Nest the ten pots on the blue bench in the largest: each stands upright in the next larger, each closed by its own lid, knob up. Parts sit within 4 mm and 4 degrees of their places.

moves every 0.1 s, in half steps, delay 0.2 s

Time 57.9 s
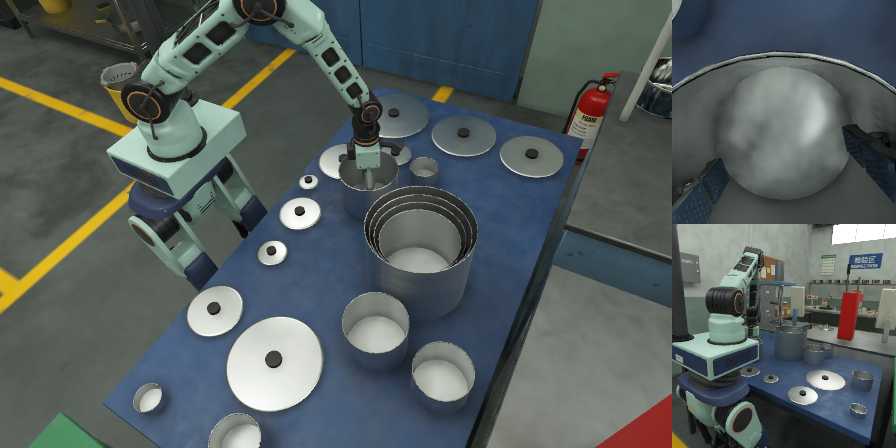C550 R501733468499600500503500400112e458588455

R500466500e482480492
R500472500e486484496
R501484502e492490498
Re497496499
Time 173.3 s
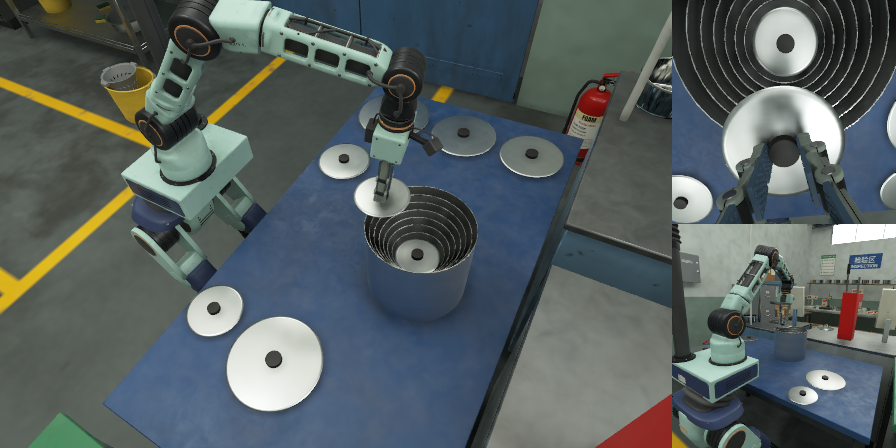C550 R512677411486599506465501406028e439595432

R567514448497508499500
R545526465499506498500
R522530483
R509518495
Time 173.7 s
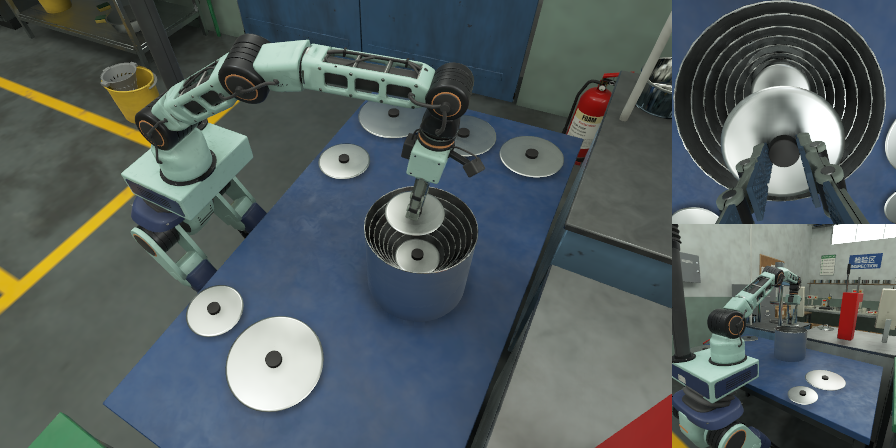C550 R526680401487599507459501409028e453614428

hold
R500500500
hold
hold
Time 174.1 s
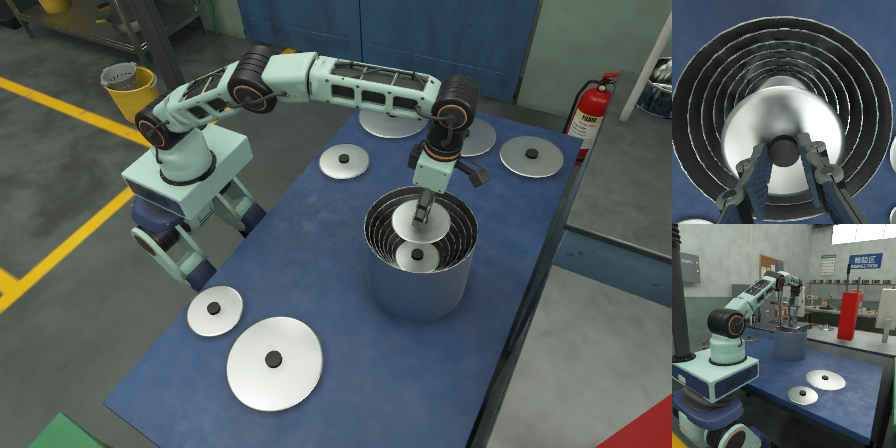C550 R527683400487599506459500409028e454615427

hold
R500522500500500500508
R500544500
R502564499
R502572499
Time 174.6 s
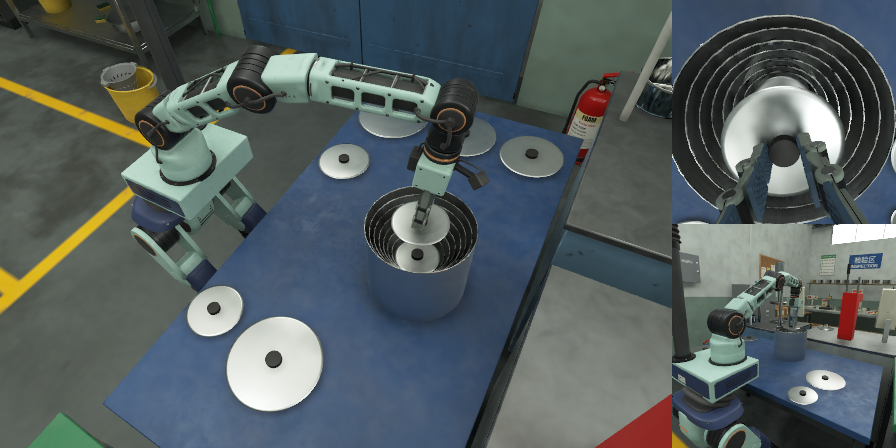C550 R527686400487599506459500409028e454615427

R500576500
R500570500497500499500
R500556500
R500538500
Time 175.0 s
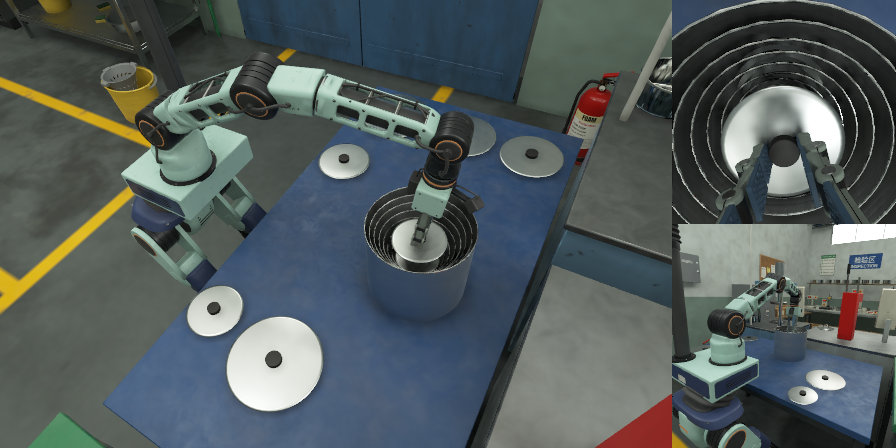C550 R527703400487599506459500409029e455618426

R499516498
R500504500
hold
hold
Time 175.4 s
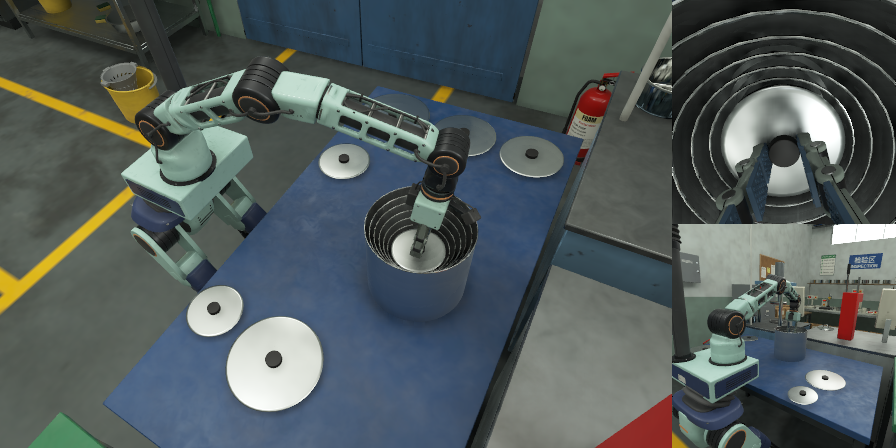C550 R527709400487599505459500409029e456619425

hold
R499504498
R499510498503500501500
R500514500
R500510500
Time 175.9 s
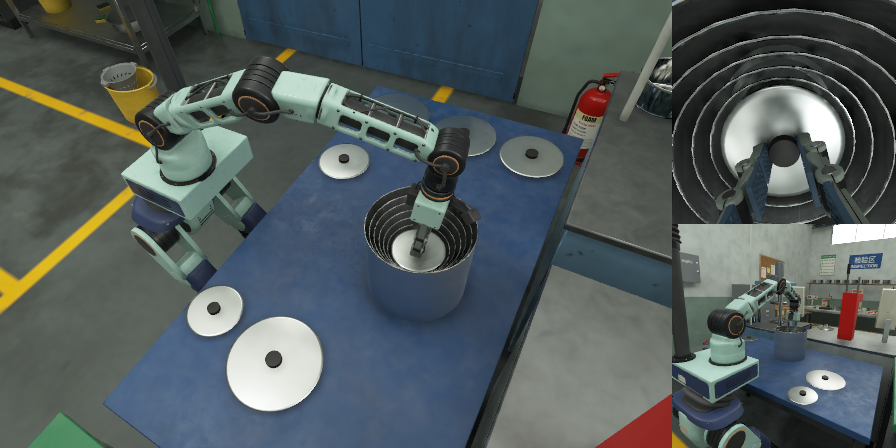C550 R527709400487599505459500409029e456620425

hold
R500500500
hold
hold
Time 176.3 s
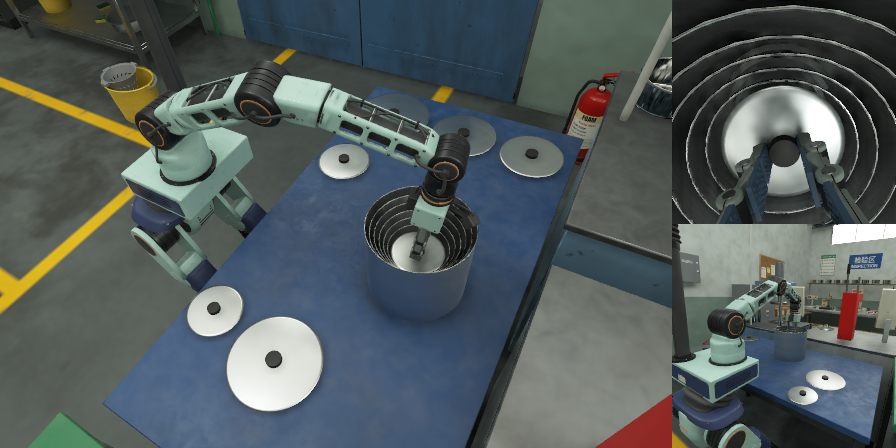C550 R527711400487599506459500409029e456621425

R500502500500500500514
hold
hold
hold
hold
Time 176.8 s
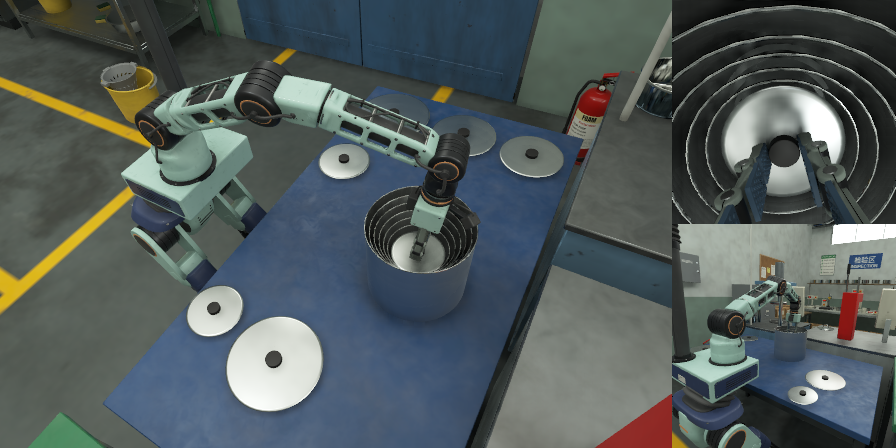C550 R527711400487599506459500409034e456621425

hold
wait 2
R500472500
R500442500
R500414500
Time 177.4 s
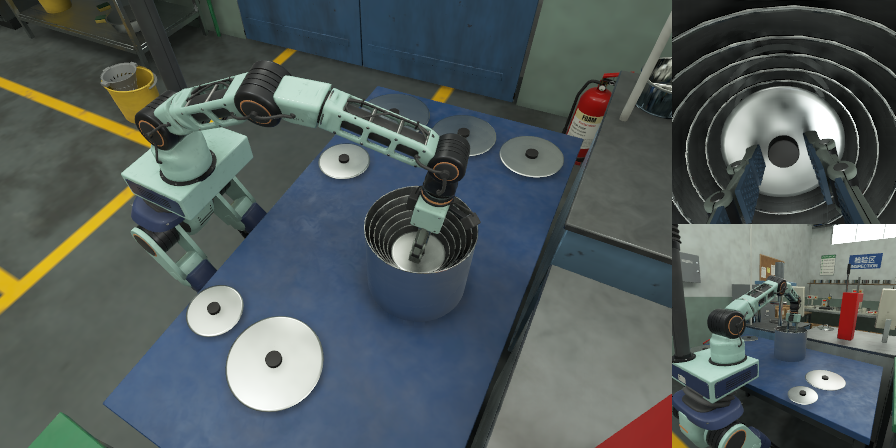C550 R527709400487599506459500409043e456620425

R498400501
R488396500500504500500
R474406499500506500508
R442440492500512500500e441430495
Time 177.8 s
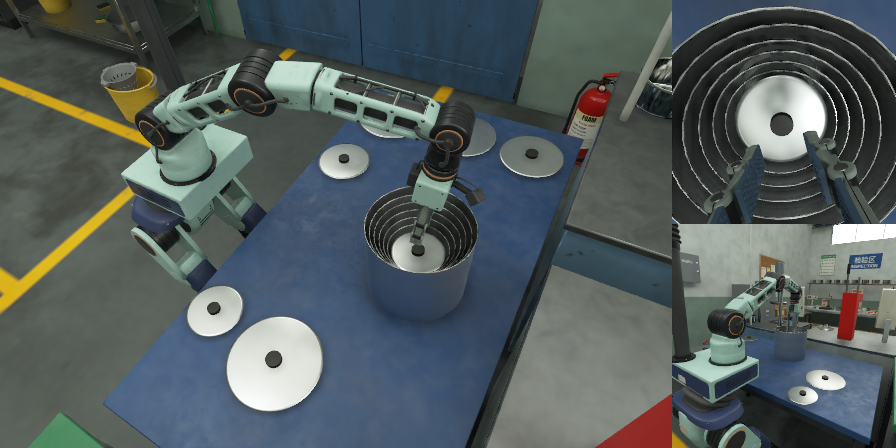C550 R527689400488599506458500409043e453614427

R412476488499520498500e415410493
R394498485499522498500
R391504487499522498500
R391508487499524498500
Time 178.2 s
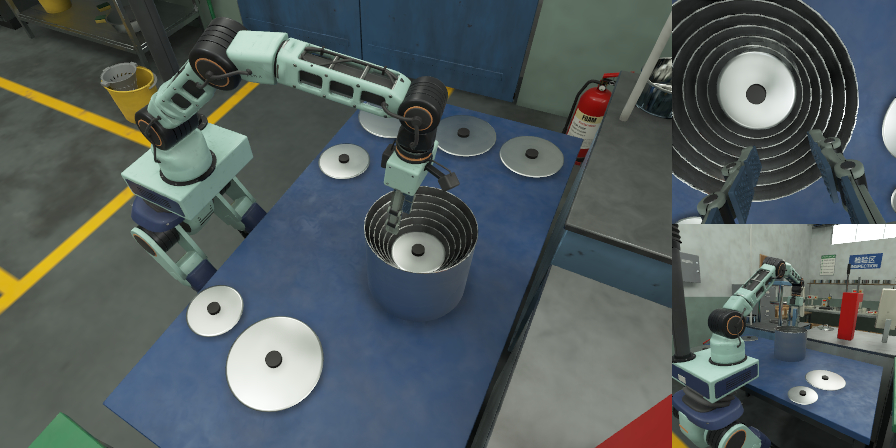C550 R509681398490599506447500415051e437596427

R392510488499524498500
R394520487499524498500
R395530486497522499500
R400542486497520499500
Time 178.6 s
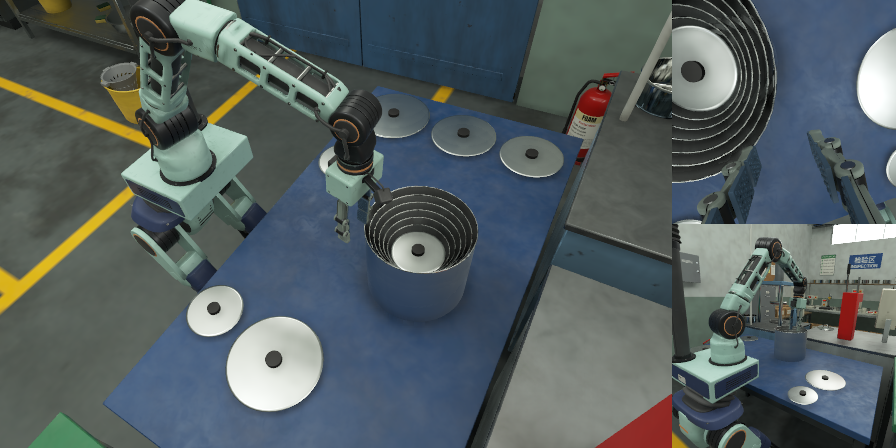C550 R486684395494600507432501427051e419583432

R403548489497520499500
R402550487498522501500
R402550487498522501500
R403550489499520498500
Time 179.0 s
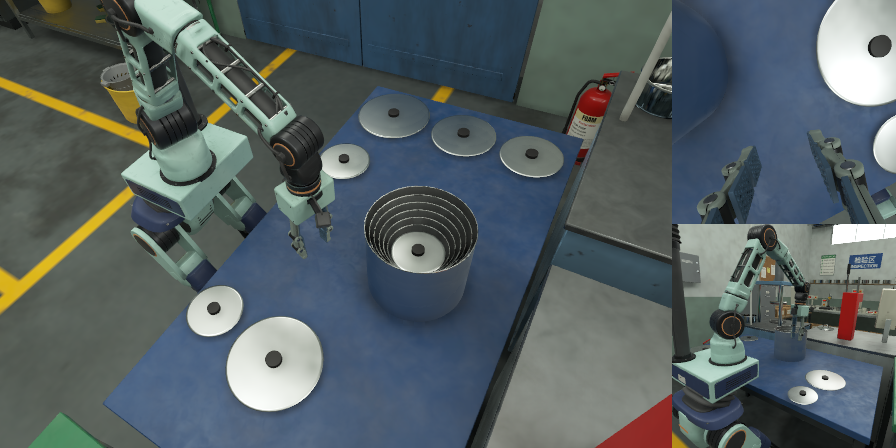C550 R464694392496600505421500439051e409578436

R403550489497520499500
R402550487497520499500
R402552487497520499500
R403550489497520499500
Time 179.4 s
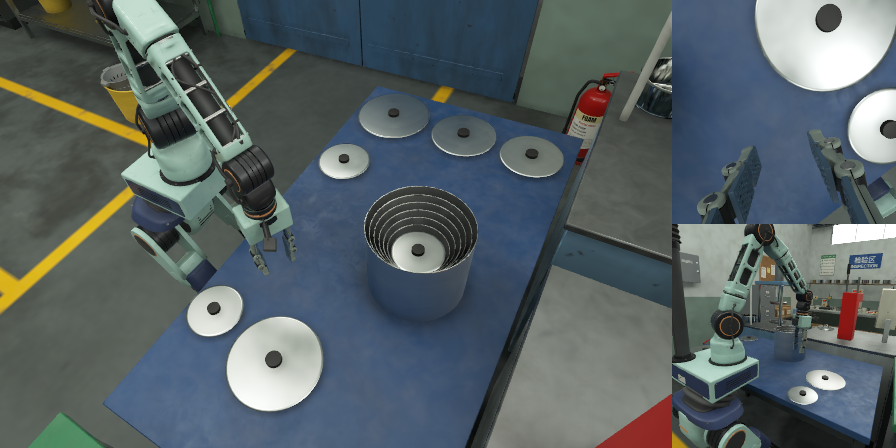C550 R442705390498600504412500452051e403576437

R403550489496520500500
R402550487497522502500
R402550487498522501500
R408548488497520499500
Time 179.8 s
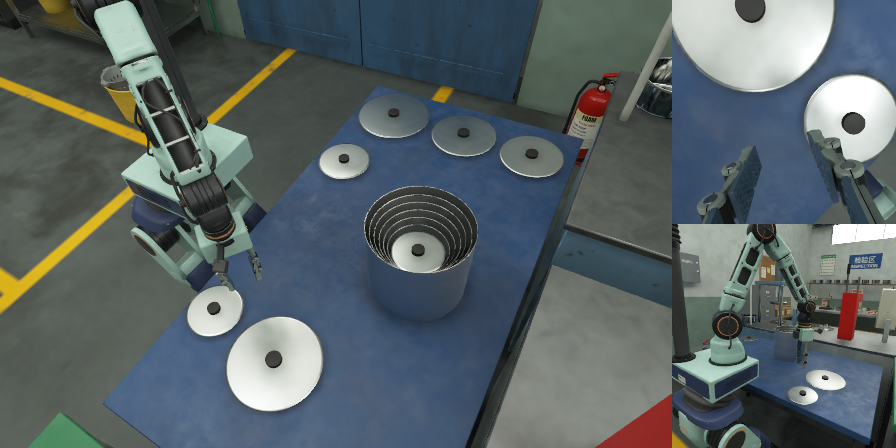C550 R424715388500600502407500464051e400576434

R413544490496518500500
R433534492497514502500
R455524494498510501500
R477512497
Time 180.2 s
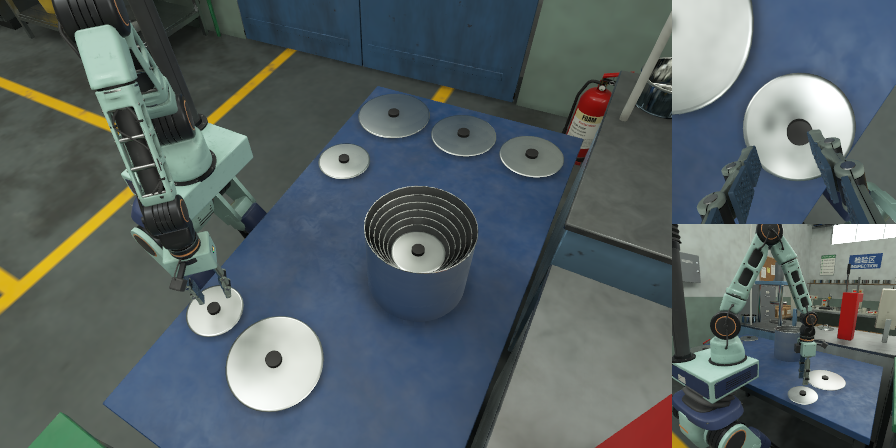C550 R403726385500600501402501479051e395579426

hold
hold
hold
R505516501
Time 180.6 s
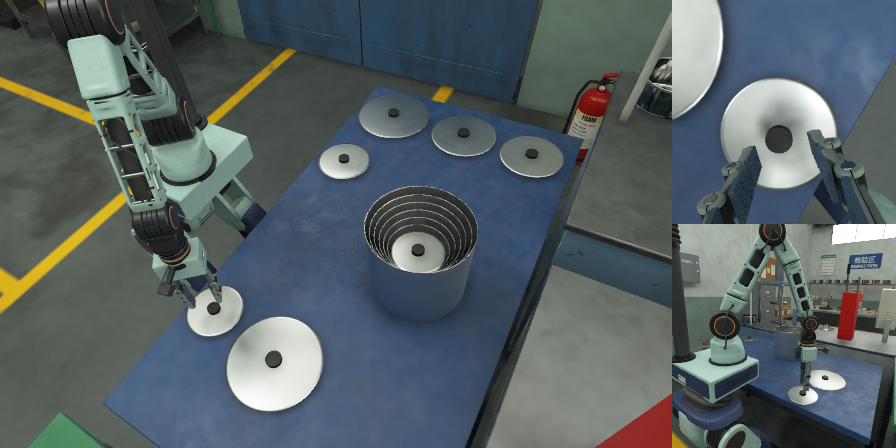C550 R400728385500600500402500481051e394580424

R509534504
R508542502
R505538501
R503528501498500501500
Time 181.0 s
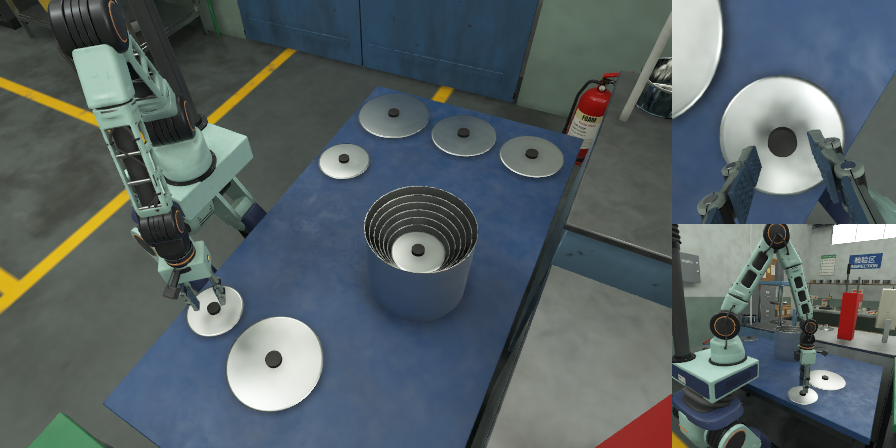C550 R402734385500600500402500481051e396583419

R500520500
hold
hold
R500500500
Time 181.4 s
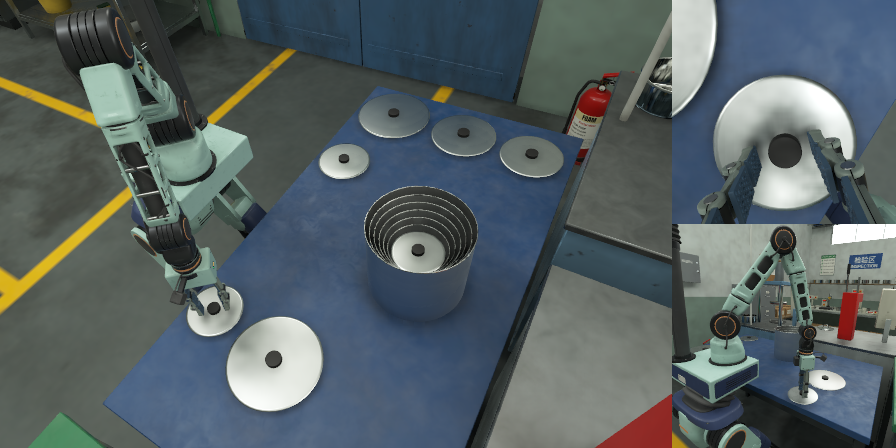C550 R402738385499600500402499481051e397585415

R500500500500500500470
hold
hold
hold
hold
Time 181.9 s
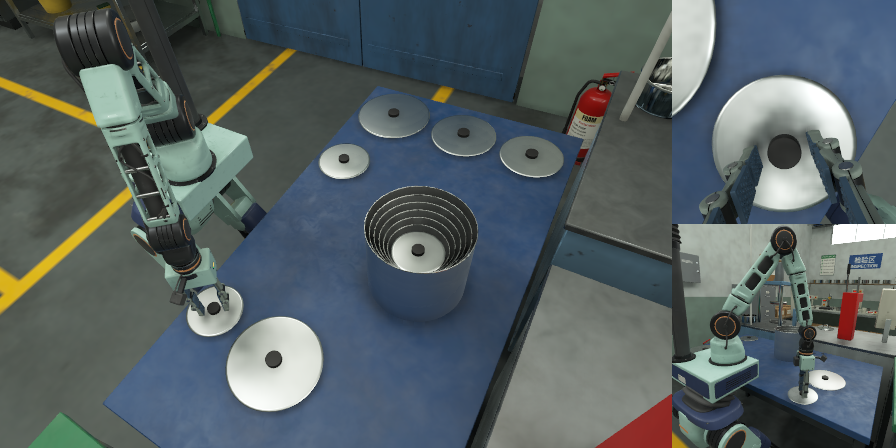C550 R402738385500600500402499481044e397586415

hold
hold
hold
hold
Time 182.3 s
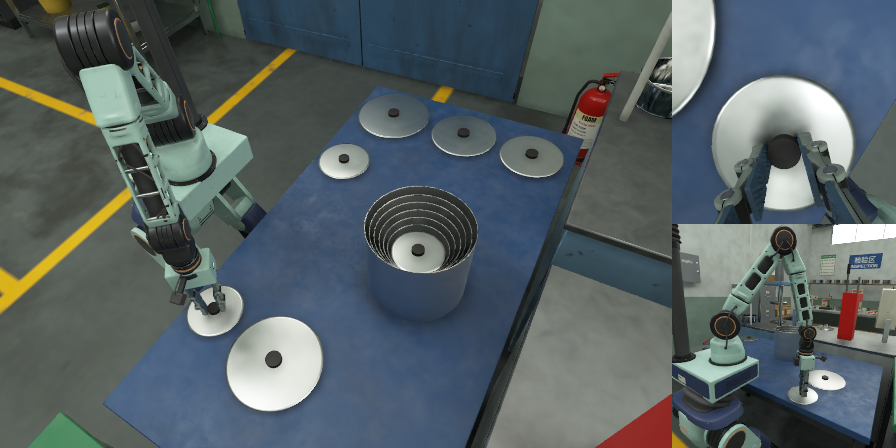C550 R402738385500600500402500481030e397586415

hold
R500486500
R500472500
R500468500
R500474500
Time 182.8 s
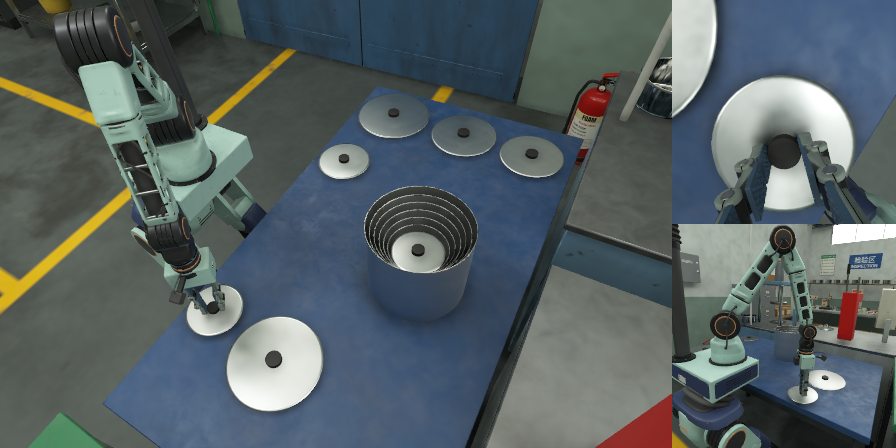C550 R402735385500600499402500481030e397584417

R500486500
hold
R500500500
hold
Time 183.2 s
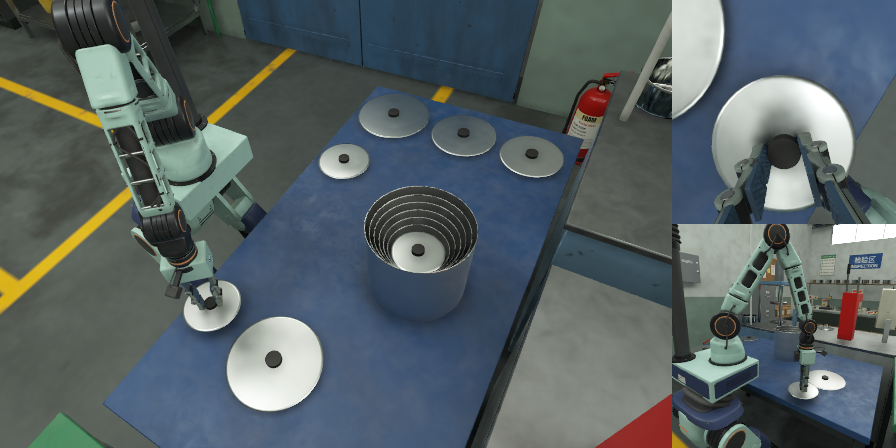C550 R402732385500600500402499481030e396582421

R503496501500498500500
R523484503500494500500
R545468506500490500500
R569452508501486502500
R584442509500482500500
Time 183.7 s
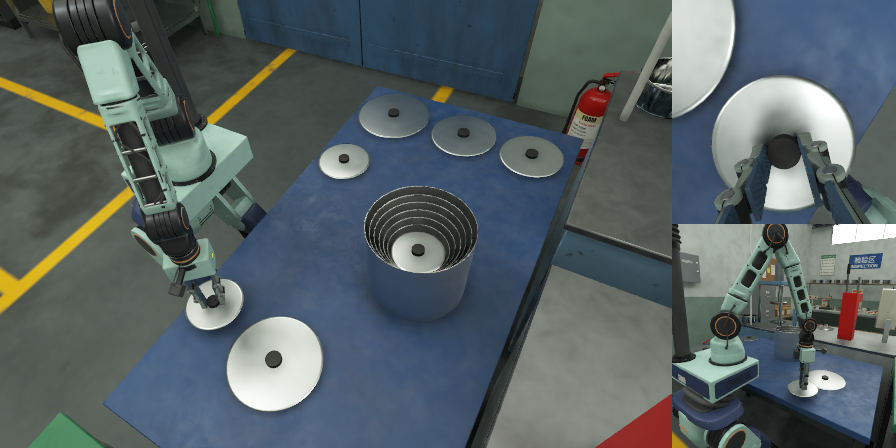C550 R407728386499600500403499477030e398580425

R589438511502480499500
R592436512502480499500
R592438512502480499500
R592438512501480497500
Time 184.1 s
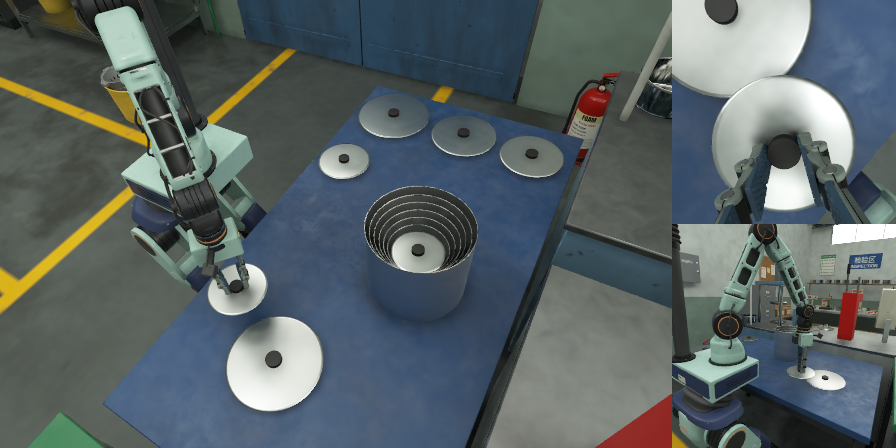C550 R426715388499600500407499464030e401576436

R592438512501480497500
R589438511500480500500
R589438511500480500500
R592438512502480499500e509502499
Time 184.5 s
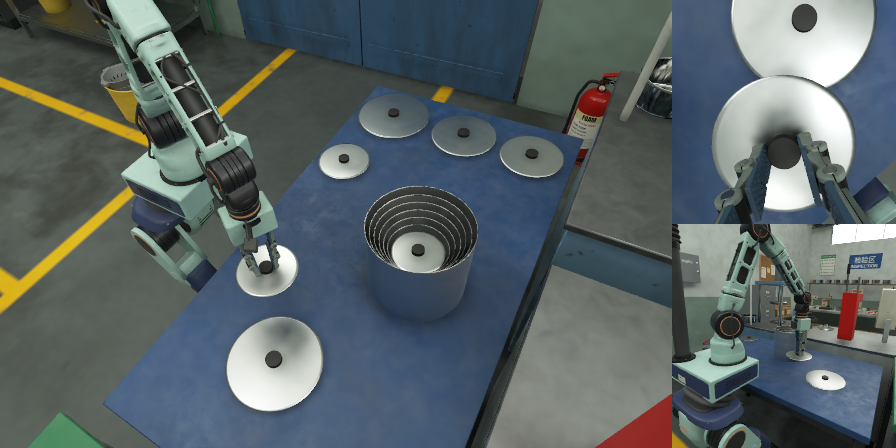C550 R445701390499600500414499450030e403575441

R590438513502480499500
R589440511500480500500
R592444512499480498500
R597448511499480498500
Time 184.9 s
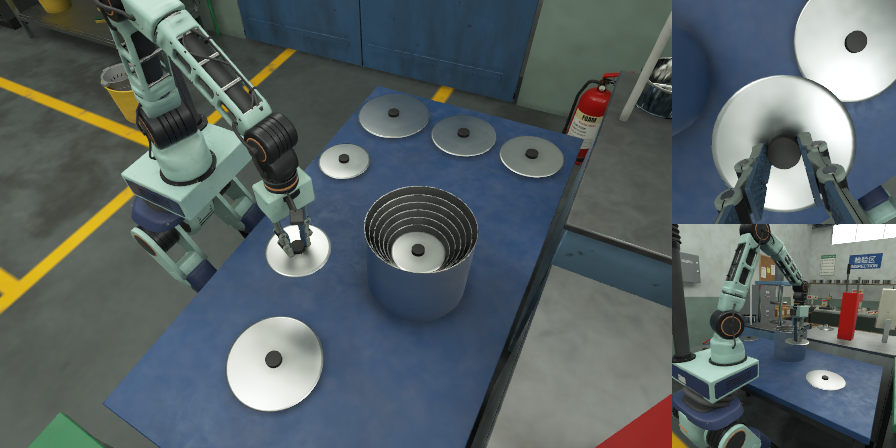C550 R465688393499600500422499437030e406575441

R601464511502478499500
R607480514502476499500
R609490513499476498500
R609492513499476498500
